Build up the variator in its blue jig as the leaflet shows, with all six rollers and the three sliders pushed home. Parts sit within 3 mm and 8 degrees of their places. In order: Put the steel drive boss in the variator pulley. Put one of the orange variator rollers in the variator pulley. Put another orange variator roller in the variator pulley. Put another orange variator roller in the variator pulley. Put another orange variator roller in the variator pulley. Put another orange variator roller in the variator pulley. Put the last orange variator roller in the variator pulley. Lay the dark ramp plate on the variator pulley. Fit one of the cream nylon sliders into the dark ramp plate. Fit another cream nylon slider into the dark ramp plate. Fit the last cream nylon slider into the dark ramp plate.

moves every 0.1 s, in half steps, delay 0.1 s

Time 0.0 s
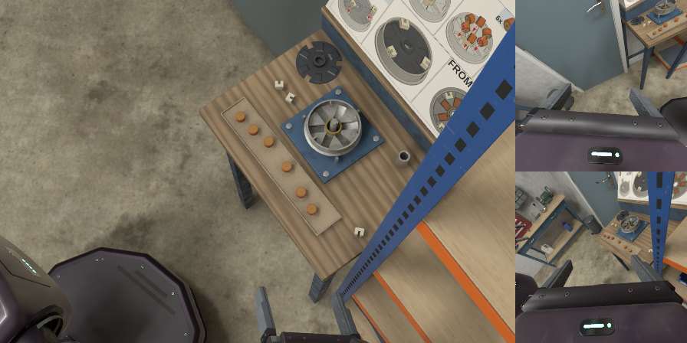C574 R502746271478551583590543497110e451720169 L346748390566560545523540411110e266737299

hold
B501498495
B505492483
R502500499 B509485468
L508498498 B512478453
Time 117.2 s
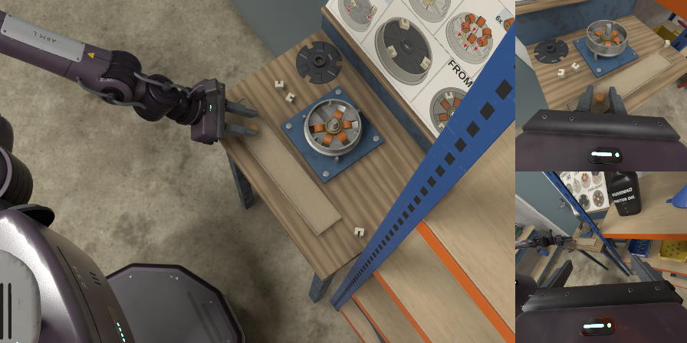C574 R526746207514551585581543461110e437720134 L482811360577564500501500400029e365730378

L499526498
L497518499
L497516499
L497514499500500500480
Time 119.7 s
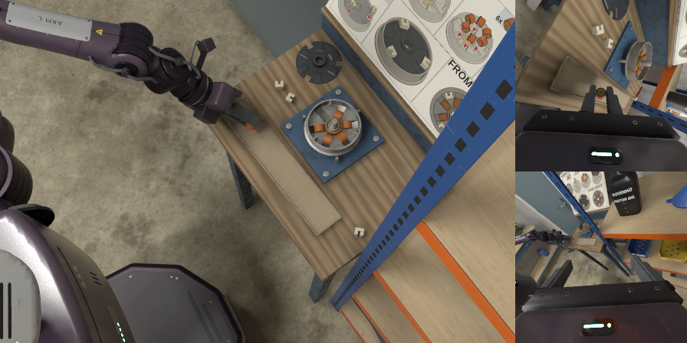C574 R526746207514551585581543461110e437720134 L481812361566573481570431480019e367729379

L497500499427436533500
L496500500431434536500
L496500500432434537500
L496498497433434541500
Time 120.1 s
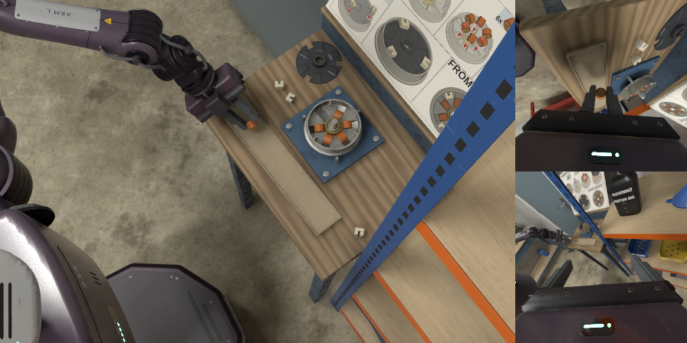C574 R526746207514551585581543461110e437720134 L481812361559575471576460550019e370729380

L495502498440440540500
L497516499463464525500
L497528499489488508500
L497528499
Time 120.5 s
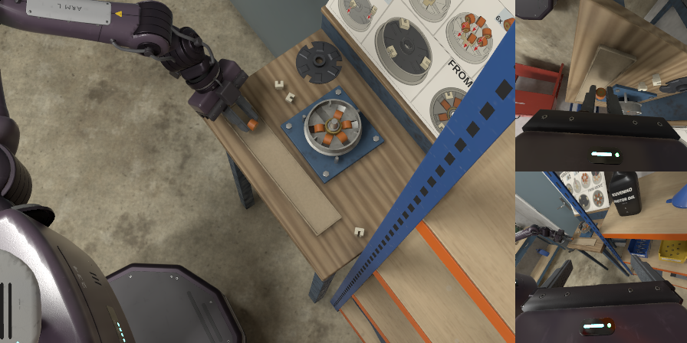C574 R526746207514551585581543461110e437720134 L481815361553577463557500582019e374730381

L497522499
L497518499
L497514499500500500510
L499506498500500500507
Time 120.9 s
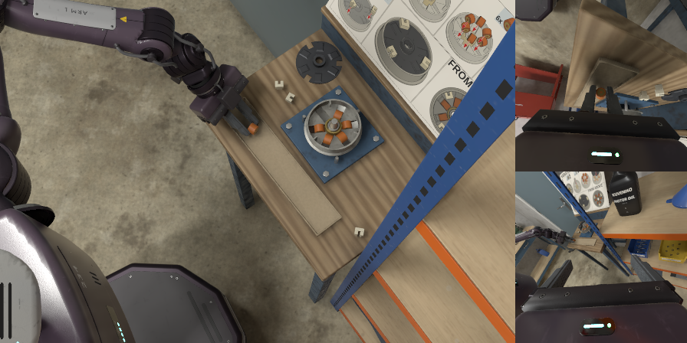C574 R526746207514551585581543461110e437720134 L480820361553577464557500582019e376731381

hold
hold
L498500501
hold
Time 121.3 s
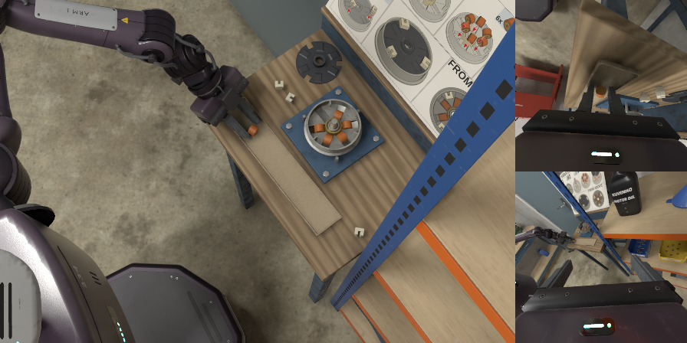C574 R526746207514551585581543461110e437720134 L480820361553577464557500582026e376731381

L497496499
L499484498503498501500e501490502
L501474497508494502500
L502476495514492504500
L500484496519490506500
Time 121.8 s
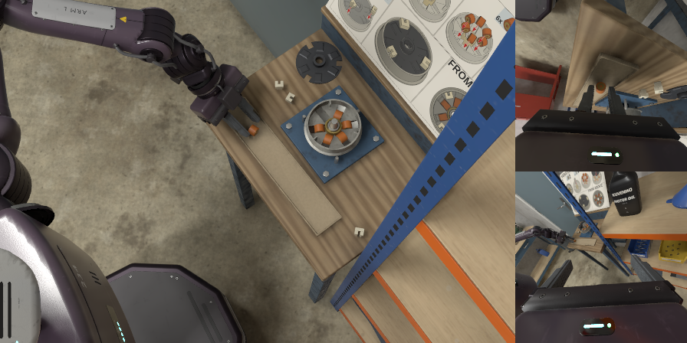C574 R526746207513551585582543461110e437719134 L481817360553578467556498583026e376730381

L503486496519490506500
L503490496521498505500
L501496497534526500500
L499498498551556493500
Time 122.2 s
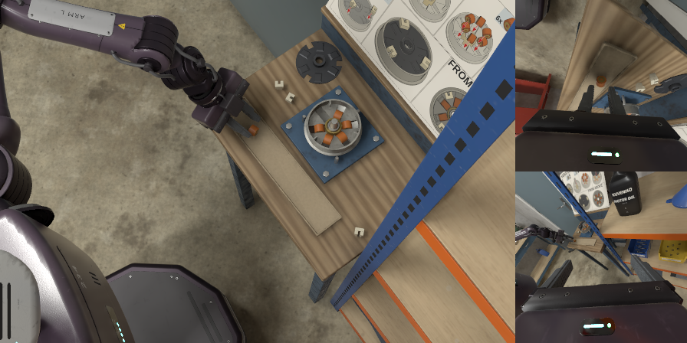C574 R526746207514551585581543461110e437719134 L481815359551584482551488585026e377729382

L497498499557570492500
L497500499556574494500
L499500498556574499500e526490506
L500500500557574501500
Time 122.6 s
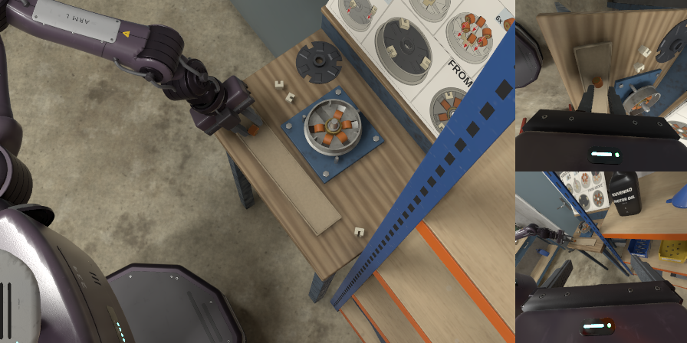C574 R526746207514551585581543461110e437719134 L481814359548587492582458539026e379728382

L501500502556574502500
L497500499553574505500
L497498499554576507500e531484503
L497500499551568511500
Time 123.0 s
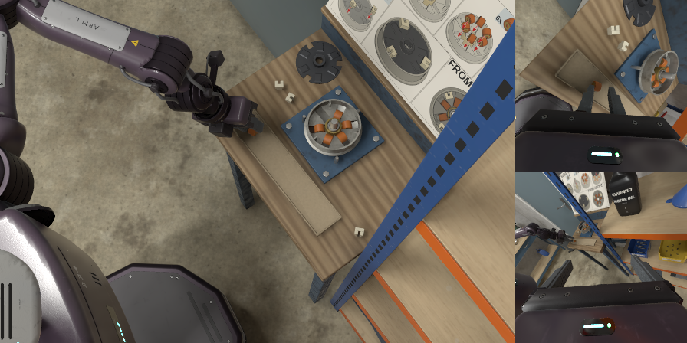C574 R526746207513551585581543461110e437719134 L482815359545589504586458470026e385727383

L498496501541536512500
L498494501532502512500
L498492501528488510500
L498492501527486508500
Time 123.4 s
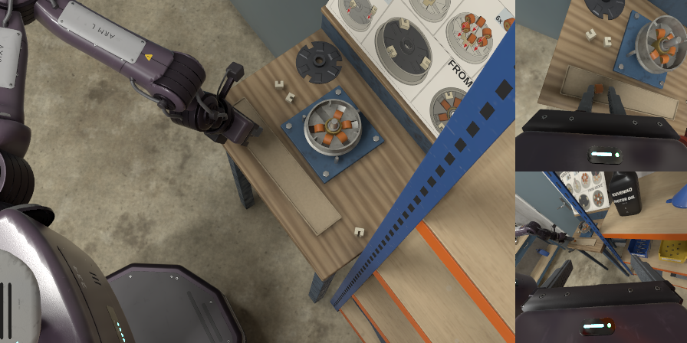C574 R526746207514551585581543461110e437720134 L482814359539590520575482436026e396723383

L498492501523488505500
L498494501519490506500
L496496502514492504500
L496496502508494502500
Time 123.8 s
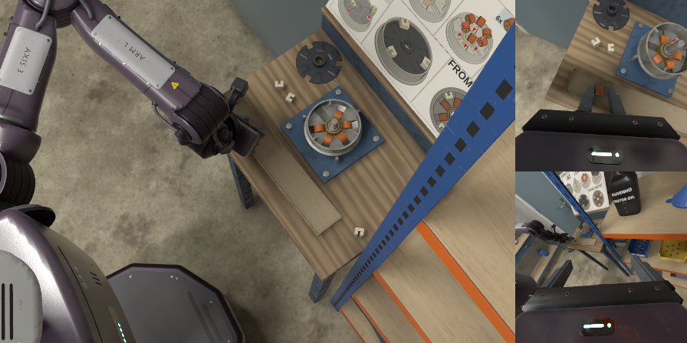C574 R526746207514551585581543461110e437720134 L482813359532586539580497441026e412721380

hold
hold
hold
hold
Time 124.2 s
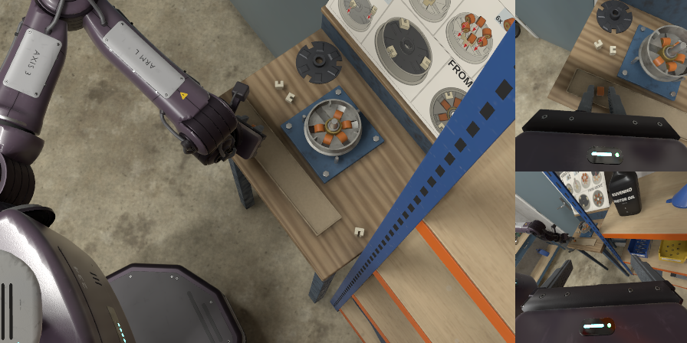C574 R526746207514551585581543461110e437720134 L482812360530585543582500443026e416721379

hold
L499512498
L499524498
L498524501
L496518502
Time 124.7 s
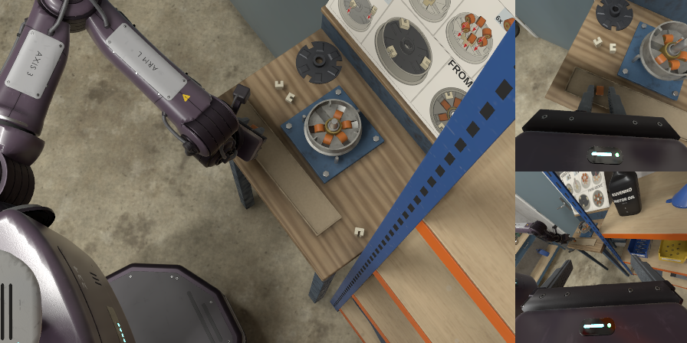C574 R526746207514551585581543461110e437720134 L482815359530585543582500443026e417722379

L496514500500500500500
L497512499500500500481
L498508501
hold
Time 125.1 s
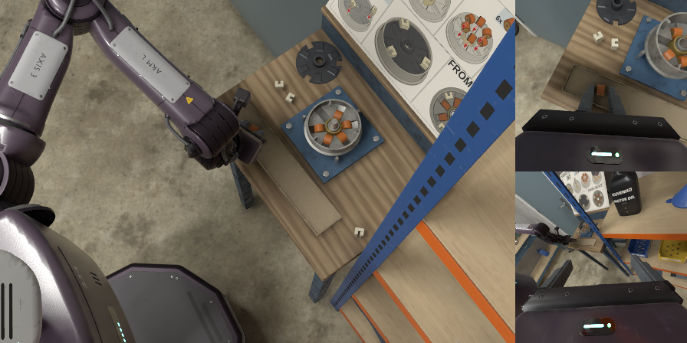C574 R526746207513551585581543461110e437720134 L482819359530585543582500443026e417724379

L498500501
hold
hold
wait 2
L503474501501506502500
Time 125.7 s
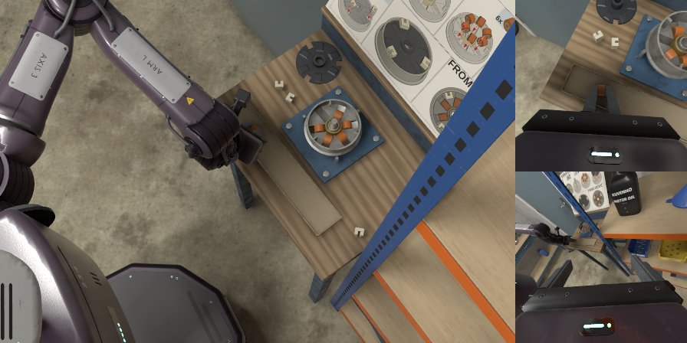C574 R526746207514551585581543461110e437720134 L482819359530585543582500443014e417724379

L508452502499514503500
L513458502500524504500
L520474503501532506500
L523484504499536507500e478484505
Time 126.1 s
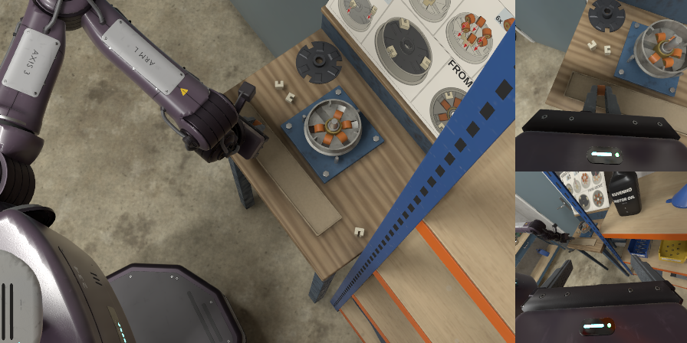C574 R526746207513551585581543461110e437720134 L484812360532586540575502434014e414721380

L525488504499536507500
L523490504499536507500
L522490502499536507500
L522488502499536507500
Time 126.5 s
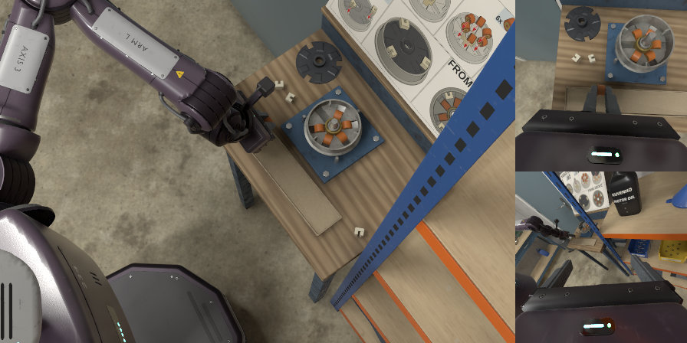C574 R526746207513551585581543461110e437719134 L490810360536588530554506416014e410719381

L522488502499536507500
L523490504499536507500
L523490504499536507500
L520488503499536507500
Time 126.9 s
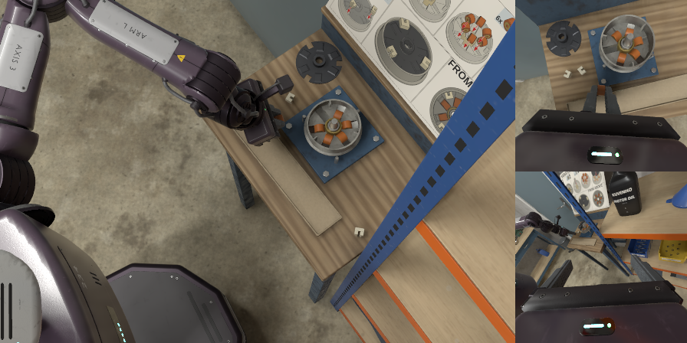C574 R526746207514551585581543461110e437719134 L495807361538590519529508405014e408717381

L520488503499536507500
L522488502499536507500
L522490502499536507500
L520490503499536507500e523488492
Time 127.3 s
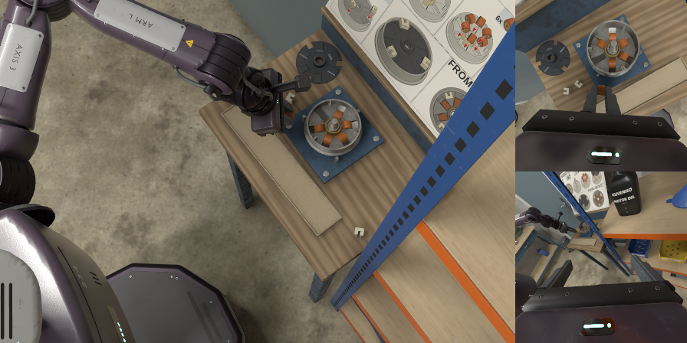C574 R526746207514551585581543461110e437719134 L500805361536593508501509400014e409716381

L520490503499536507500e526486490
L520488503499536507500e528488489
L518488504499536507500e532490487
L518488504501536506500e534490486
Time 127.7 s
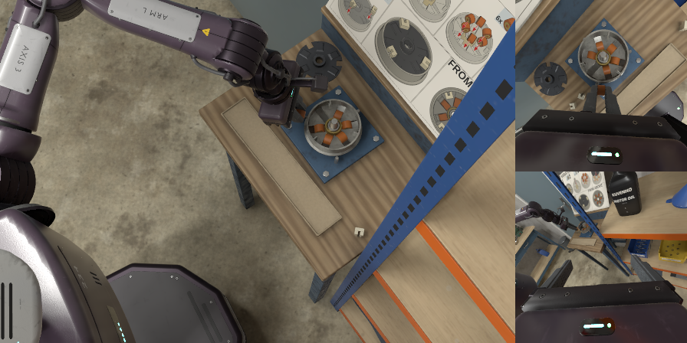C574 R526746207514551585581543461110e437719134 L505803362532595499476508403014e414713379

L518490504501536506500e534486484
L518490504499536507500
L518488504499534507500
L518488504499534507500
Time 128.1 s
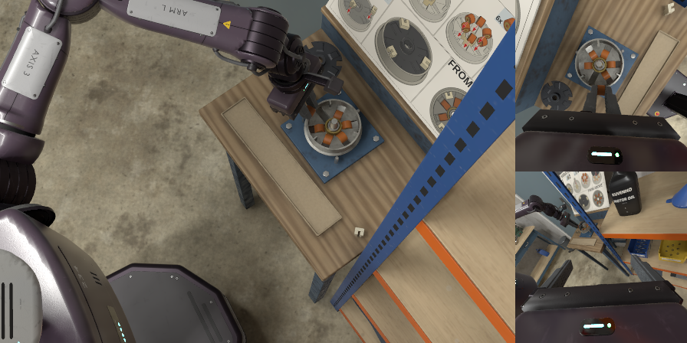C574 R526746207514551585581543461110e437720134 L510801363525596490446505416014e421710375

L516490505499536507500
L516496505501532506500
L514504504501526506500
L508516502500518504500
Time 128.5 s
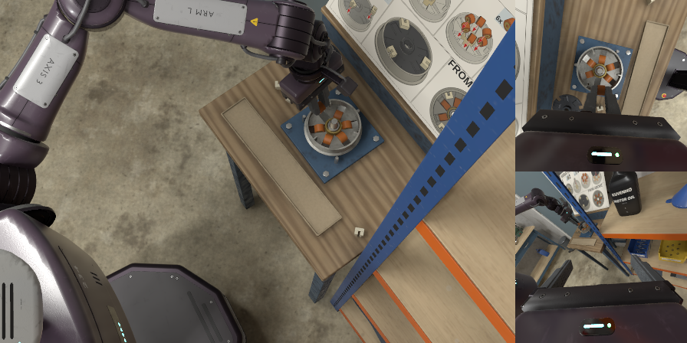C574 R526746207514551585581543461110e437720134 L515799364516598485426502433014e431708370

L504524503501510502500
L501518502
hold
hold
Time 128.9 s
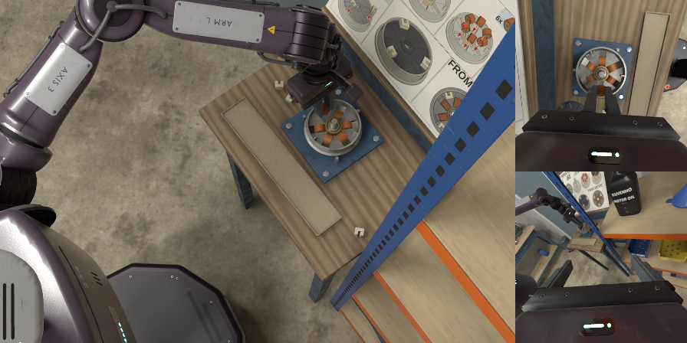C574 R526746207513551585581543461110e437720134 L517803364512598484420500440014e436710367

hold
hold
L497508499
L498520501
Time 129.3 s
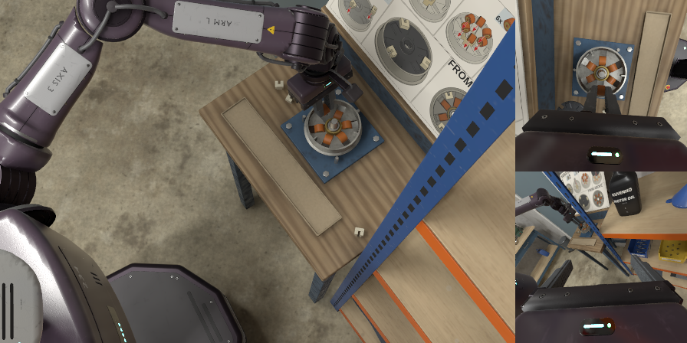C574 R526746207514551585581543461110e437720134 L517803364512598484420500440014e436710367

L496526502
L496524502
L496522500
L497520499
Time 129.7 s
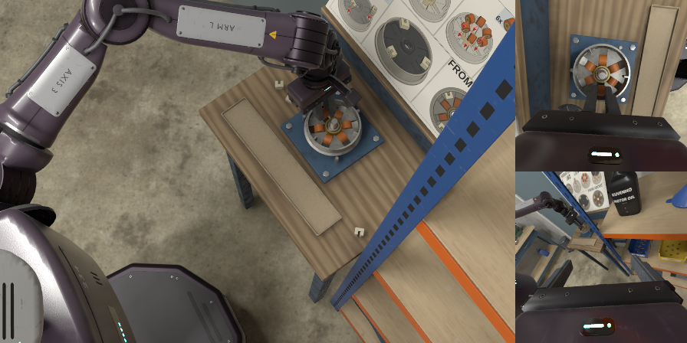C574 R526746207513551585581543461110e437720134 L516809364512598484420500440014e437713367

L498514501499500498500
hold
hold
L497492499
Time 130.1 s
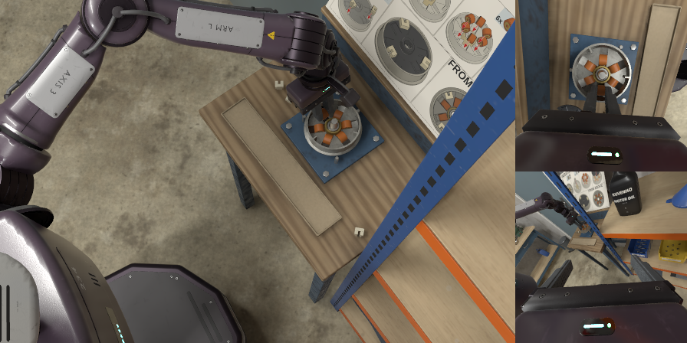C574 R526746207514551585582543461110e437720134 L516810364513598483420500440014e437714367

L497474499
L498464501
L496466500
L495480498
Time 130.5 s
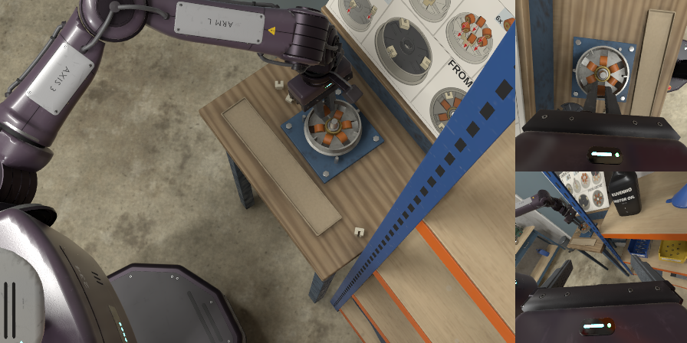C574 R526746207513551585581543461110e437720134 L517805364513598483420500440014e436711367

hold
hold
hold
hold
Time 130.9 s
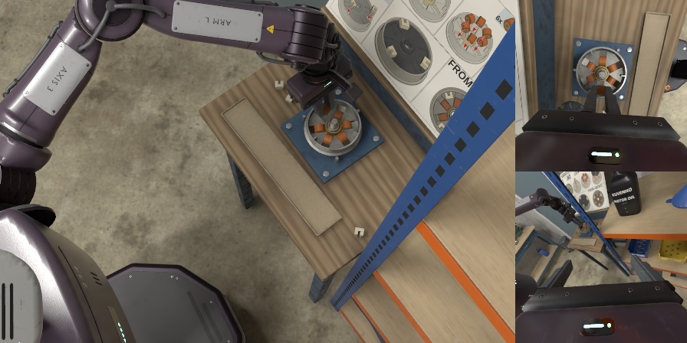C574 R526746207514551585581543461110e437720134 L517803364513598483420500440014e436710367

hold
hold
hold
hold
L498510501
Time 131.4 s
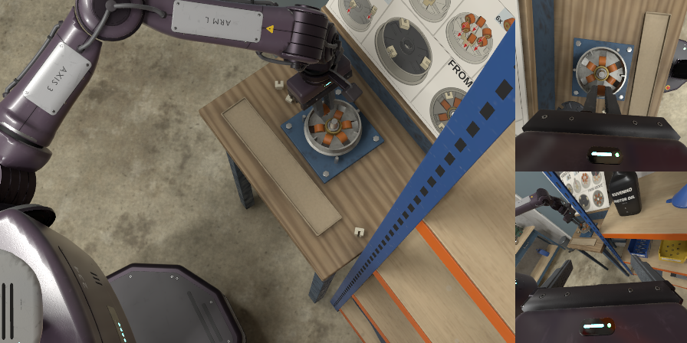C574 R526746207513551585581543461110e437720134 L516803364513598483420500440014e435710367

L498520501
L498524501
L496524502500500500500
L496524502
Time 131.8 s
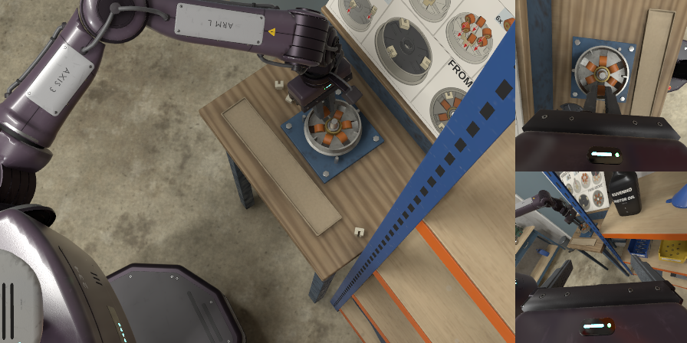C574 R526746207514551585581543461110e437720134 L517807364513598483420500440014e436712367

L498520501
L497512499
hold
hold
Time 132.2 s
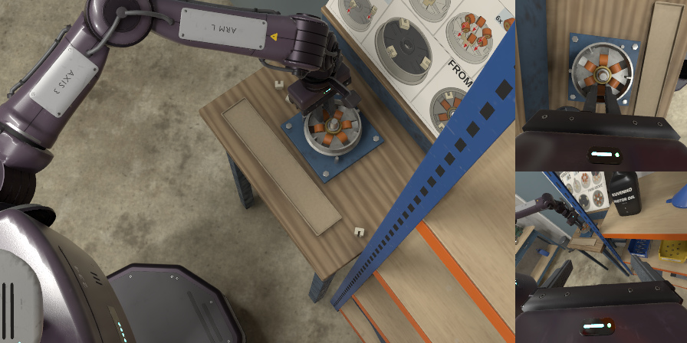C574 R526746207513551585581543461110e437720134 L517811364512598483420500440014e437715367

L496498500
hold
L496498500500500500510
L496498500500500500504
hold
L498500501
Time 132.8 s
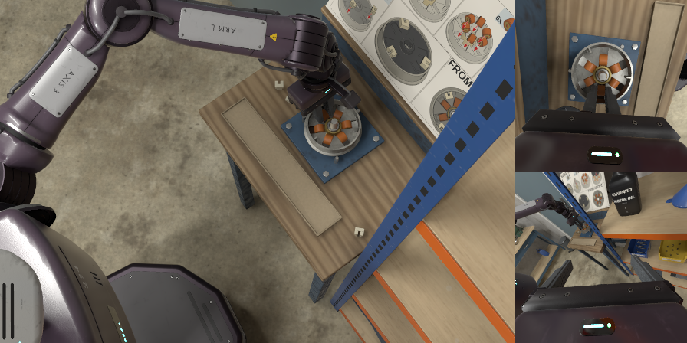C574 R526746207513551585581543461110e437720134 L517811364513598484420500440014e437715367

hold
hold
hold
hold
L496490500
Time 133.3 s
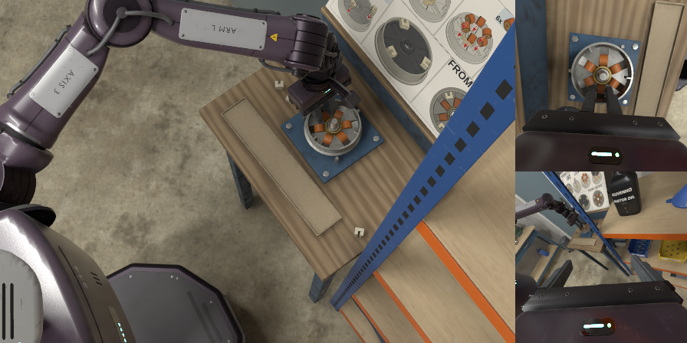C574 R526746207514551585581543461110e437720134 L517812364512598483420500440018e437715367

L496482500
L498474501
L499470503500498500518
L499468510498490496500
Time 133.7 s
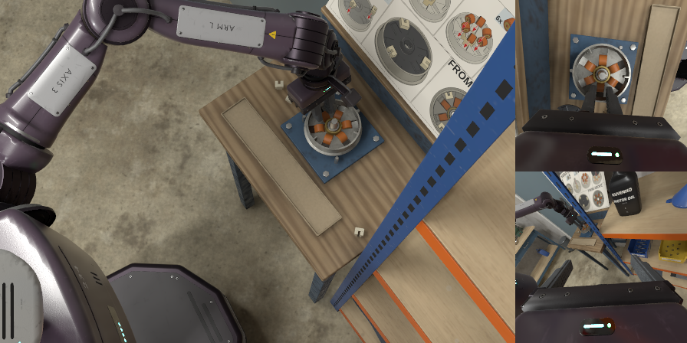C574 R526746207513551585581543461110e437720134 L517808364512598483420500440018e437713367

L496470518496482493500
L497484527496474489500
L499500532495468487500
L500508534495466487500
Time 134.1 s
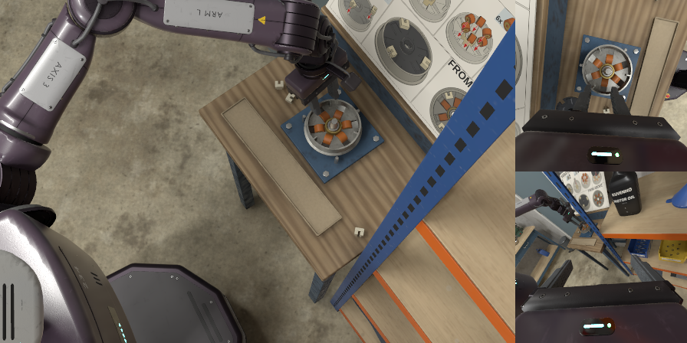C574 R526746207513551585581543461110e437720134 L517803368520597484429503430036e431712371

L500506534495466487500
L500506534495466487500
L499506535495466487500
L497506536495466487500
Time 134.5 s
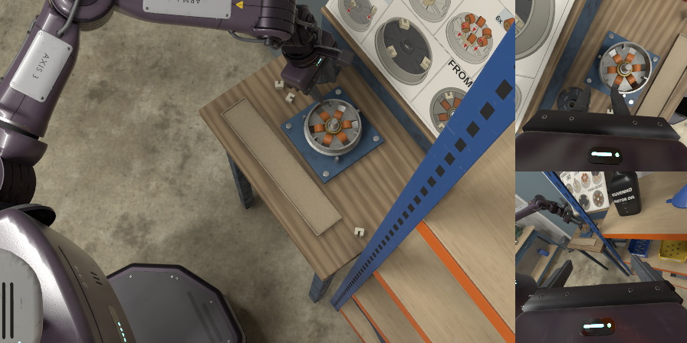C574 R526746207514551585581543461110e437720134 L517804375533594487450506414036e422716376

L499504535495466487500
L499506535495466487500
L499506535496466484500
L497506536497466486500
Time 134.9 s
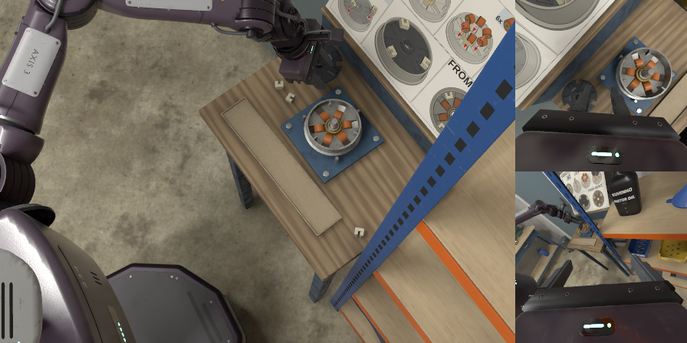C574 R526746207513551585581543461110e437720134 L517806382543590493472506404036e415720379

L500504537495466487500
L500506537495466487500
L497506536495468487500
L497506531496470489500
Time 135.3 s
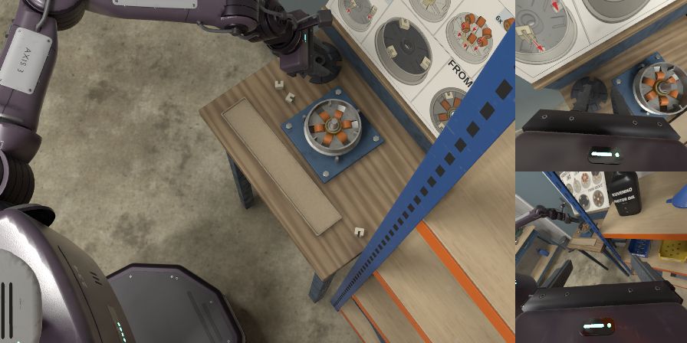C574 R526746207513551585581543461110e437720134 L518808392554584504502504400036e409724381

L497508527497474490500
L499512519498482492500e498506501
L497520511500490496500
L497512504501496497500
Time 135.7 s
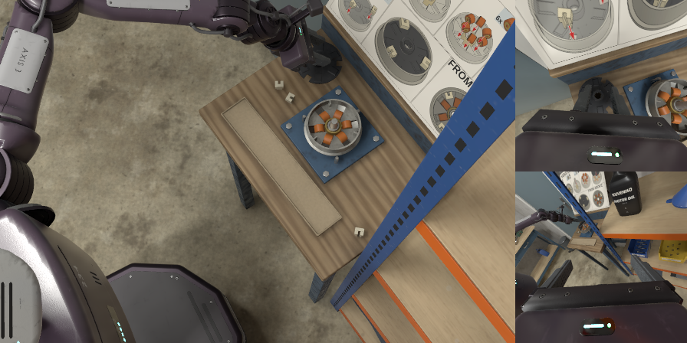C574 R526746207514551585581543461110e437720134 L517810398558580513522500402036e406727382

hold
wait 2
L498500501
L498500501
hold
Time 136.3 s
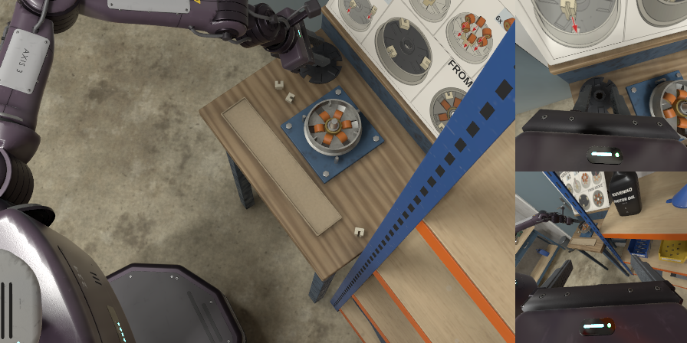C574 R526746207514551585581543461110e437719134 L517812398559579514523500403036e406728382

hold
L498516501
L499534503
L499534503
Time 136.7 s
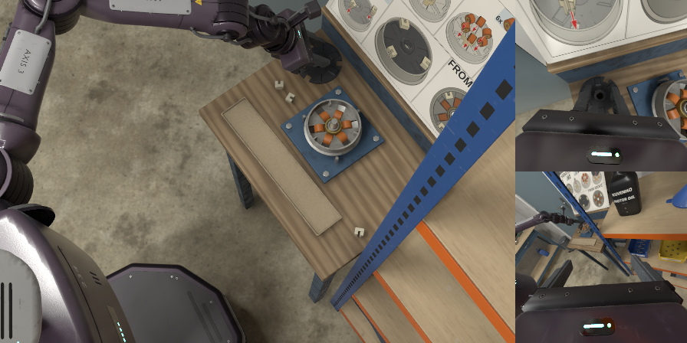C574 R526746207514551585581543461110e437719134 L517815398559580514523500403036e407728382

L498520501
L497514499
L497512499500500500479
hold
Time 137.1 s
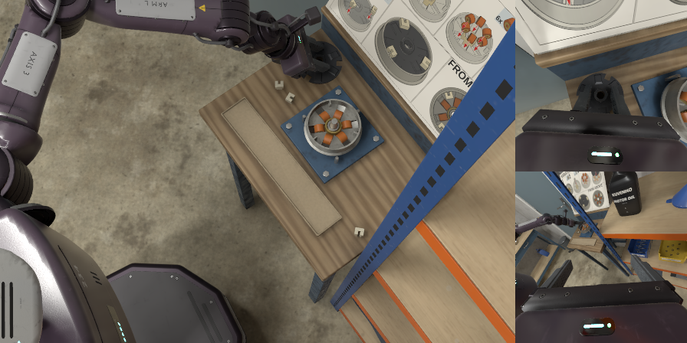C574 R526746207514551585581543461110e437719134 L517820399559580514523500403036e408731381

L498502501
hold
L497500499
hold
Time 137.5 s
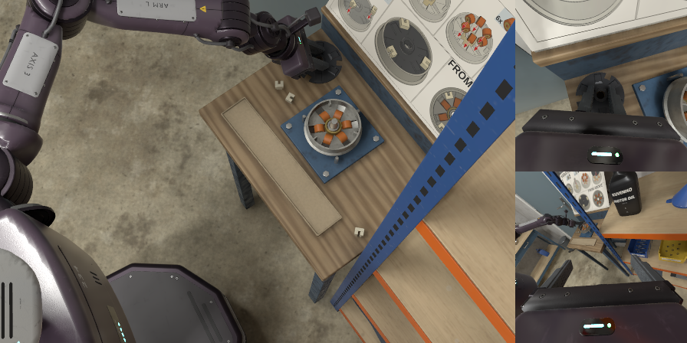C574 R526746207514551585581543461110e437719134 L517820399559580514523500403026e409731381

hold
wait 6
L490470494500502500500
L483438486500504500500
L483414477499510498500
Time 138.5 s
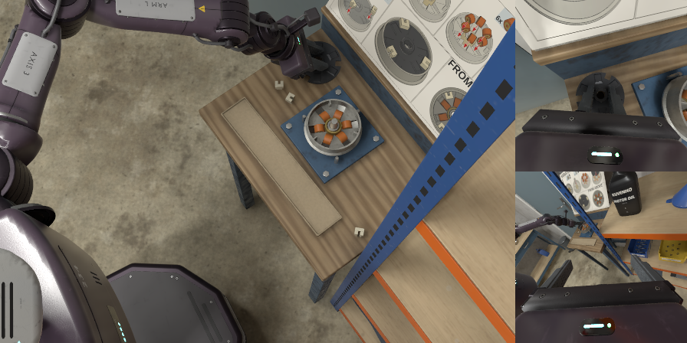C574 R526746207513551585581543461110e437719134 L517819398559580514523500403026e407730382

L487414464500518500500
L507434446500524500500
L528460430500526500500e525482496
L537476425500524500500e537486493
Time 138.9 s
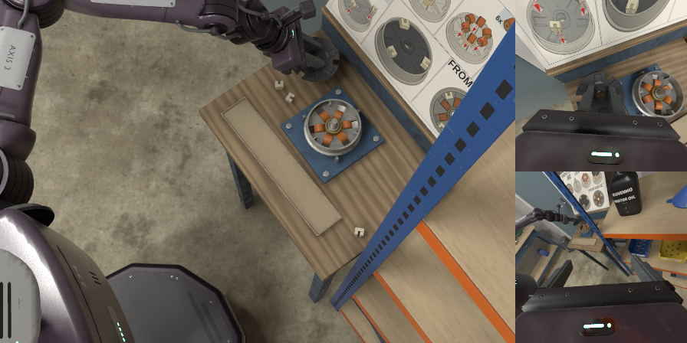C574 R526746207514551585582543461110e437719134 L515802390560580506511500401026e401724383

L537482430499522498500e535490492
L528488446499518498500
L515490465500514500500
L507492483
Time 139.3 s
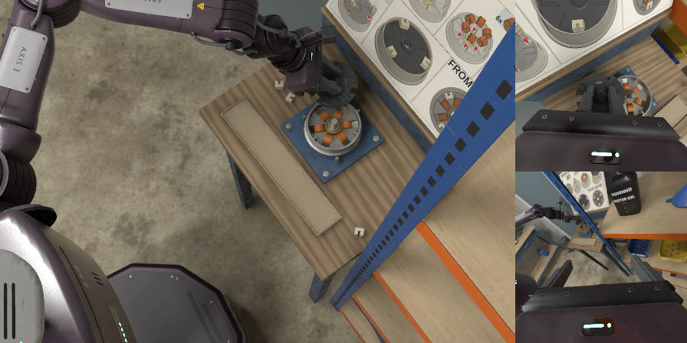C574 R526746207513551585581543461110e437720134 L523799375560580496494500400026e408722381

hold
hold
hold
hold
hold
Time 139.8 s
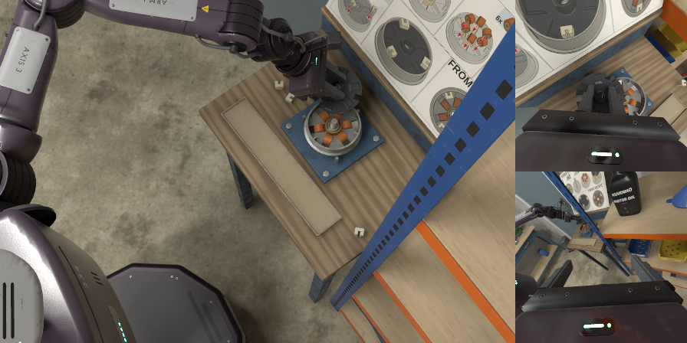C574 R526746207514551585581543461110e437720134 L524798373560580494491500400026e410722381

hold
L495498482
L493498463
L494498451
L494498447
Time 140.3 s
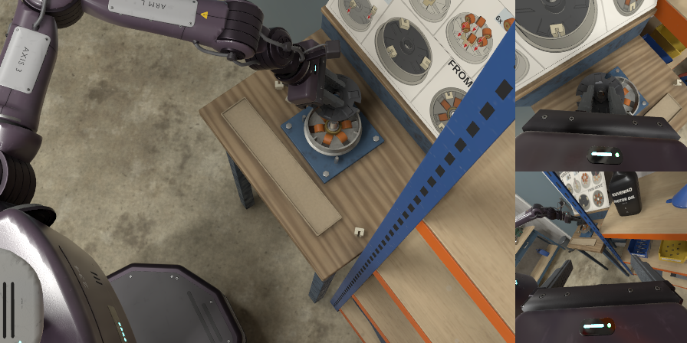C574 R526746207513551585581543461110e437720134 L524798368560580494491500400026e410722381

L493500454
L493504467
L497508481
L498512492
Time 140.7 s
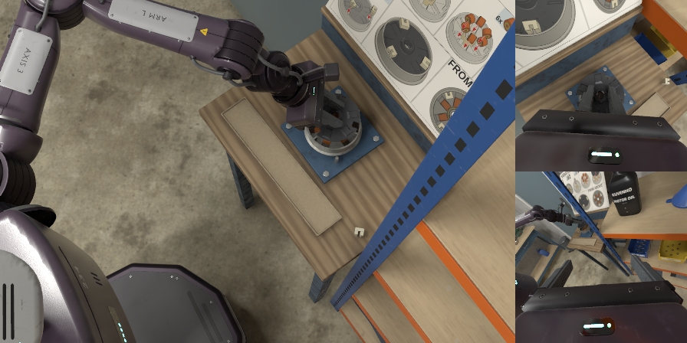C574 R526746207513551585581543461110e437720134 L523799359560580495491500400026e411722381

L496516497
L496518500
L496518502
L498516501
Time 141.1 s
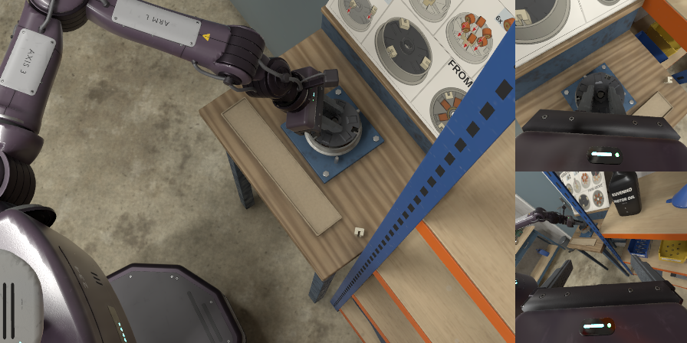C574 R526746207513551585581543461110e437720134 L523803358560580494491500400026e412724381

hold
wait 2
L496498500
hold
hold
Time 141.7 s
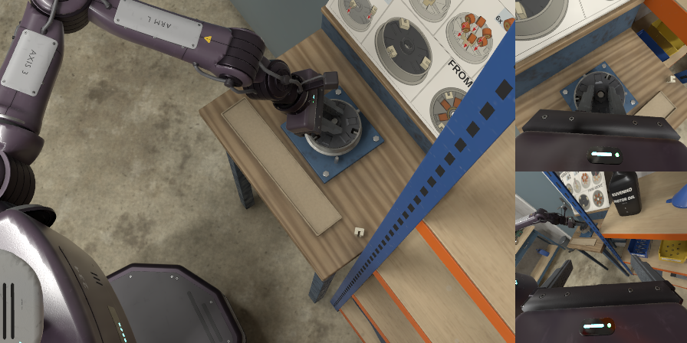C574 R526746207513551585581543461110e437720134 L523805358560580494491500400026e412725380

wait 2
L497500499
L497504499
L497508499
L497506499
